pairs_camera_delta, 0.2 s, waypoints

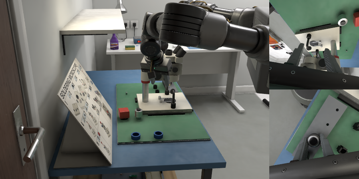R 193 -48 1559, 26 95 14, -66 29 -70, 30. L 103 -31 1117, 23 63 74, -90 -16 41, 52. Camera 1360, -1 -93 -37

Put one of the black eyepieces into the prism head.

R: position x=+0 y=-24 z=-11 grip=-11
